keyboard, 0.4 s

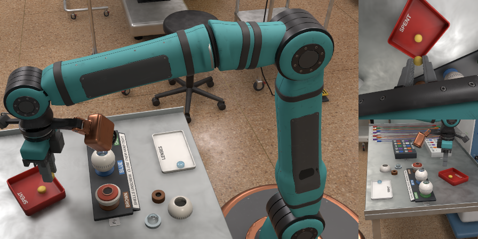R -289 715 682, 0 100 0, 6 0 100, 19. Camera 1655, 1 63 78, 100 -1 0

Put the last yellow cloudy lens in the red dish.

> a41 f23 w9 e1 x3
